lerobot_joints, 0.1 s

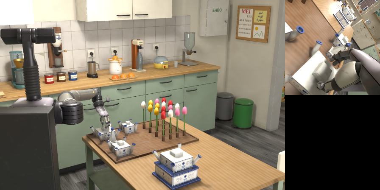R joints 87 -23 -82 53 55 -99 120, 524 -258 93, 0 0 -100, -87 -49 0, 54, tips 13 5 105, 20 72 105, 5 72 105, -9 34 55. Torso joints 823. Base. Camera -1342 -463 833, 96 -1 -28, -2 -100 -1
{"j1.pos": 86.7, "j2.pos": -22.8, "j3.pos": -81.9, "j4.pos": 53.5, "j5.pos": 55.0, "j6.pos": -99.5, "j7.pos": 119.7, "grip.pos": 67, "thumb_x.pos": 12.7, "thumb_y.pos": 5.3, "thumb_z.pos": 104.7, "index_x.pos": 19.8, "index_y.pos": 72.4, "index_z.pos": 105.4, "middle_x.pos": 5.0, "middle_y.pos": 71.9, "middle_z.pos": 105.3, "ring_x.pos": -8.6, "ring_y.pos": 33.7, "ring_z.pos": 55.1, "t1.pos": 822.7, "forward.pos": 0.0, "left.pos": 0.0, "turn_left.pos": 0.0}

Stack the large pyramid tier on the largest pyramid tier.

{"j1.pos": 85.2, "j2.pos": -22.2, "j3.pos": -81.1, "j4.pos": 52.5, "j5.pos": 55.4, "j6.pos": -98.1, "j7.pos": 121.0, "grip.pos": 57, "thumb_x.pos": 12.7, "thumb_y.pos": 9.3, "thumb_z.pos": 104.7, "index_x.pos": 19.8, "index_y.pos": 67.4, "index_z.pos": 105.4, "middle_x.pos": 5.0, "middle_y.pos": 66.9, "middle_z.pos": 105.3, "ring_x.pos": -8.6, "ring_y.pos": 33.9, "ring_z.pos": 54.9, "t1.pos": 822.7, "forward.pos": 0.0, "left.pos": 0.0, "turn_left.pos": 0.0}
